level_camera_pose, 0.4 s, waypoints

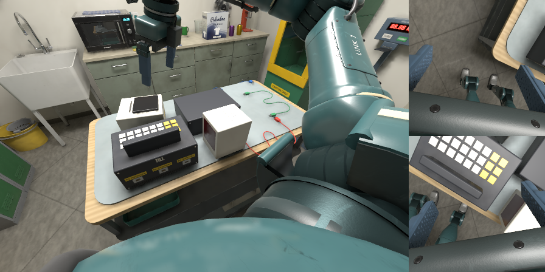R -120 168 413, -24 97 10, 34 -1 94, 105. L -467 169 116, -16 96 21, 77 -1 64, 105. Base. Head -40 45. Camera 539, 0 71 71, 100 0 0
R470542353476597510534499594105 L383542279484596521577499564105 B500500500 E500500

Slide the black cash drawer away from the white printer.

R470542354476597510534499594105 B489433536 E501500
